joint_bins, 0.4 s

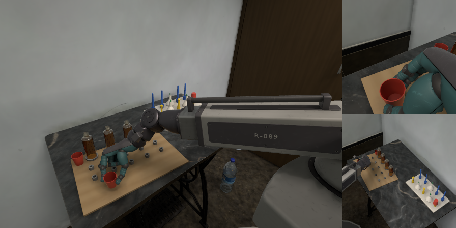R joints -39 78 34 45 -50 -20, 418 485 59, -42 37 -83, 65 76 0, 30, tips 15 21 122, 24 65 123, 7 65 123, -9 30 71, -18 31 63. Torso joints 561. Base. Camera -5 488 499, 78 -40 -48, -45 -89 1

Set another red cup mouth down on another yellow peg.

105 139 122 49 142 165 40 128 128 128 128 128 128 128 128 128 128 128 128 128 128 128 128 128 128 128
